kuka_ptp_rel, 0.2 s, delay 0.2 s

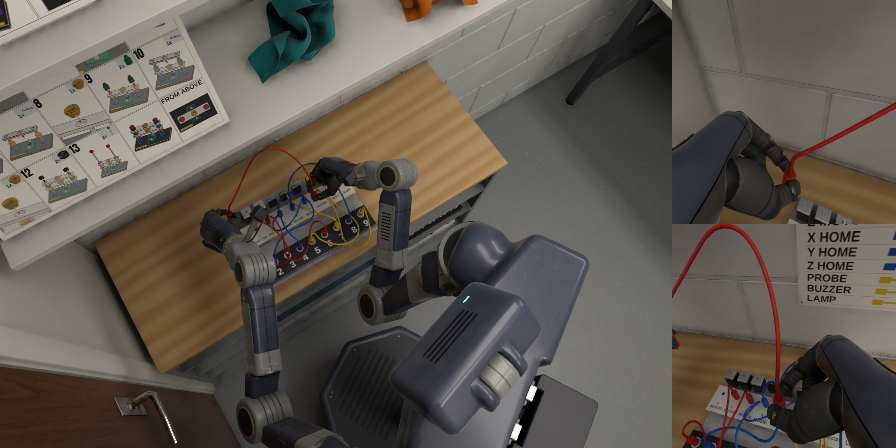R joints -27 27 74 122 17 -101 3, 453 -285 242, 32 56 -76, 85 -53 -3, 3, tips 16 34 124, 16 58 125, 7 45 63, -10 43 56, -22 41 52. L joints -7 49 -46 78 6 -65 79, 596 -139 254, 21 -56 -80, -97 -19 -12, 2, tips 15 -34 124, 16 -57 125, 6 -45 63, -10 -43 56, -22 -41 51. Torso joints 638. Base. Camera 183 125 1444, 15 -29 -95, -88 -47 1

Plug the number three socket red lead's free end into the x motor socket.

R: GRIP(0.0)
L: PTP_REL {A1 0.50, A2 -2.00, A3 -0.19, A4 -7.91, A5 7.69, A6 10.61, A7 -7.19}
L: GRIP(0.1)
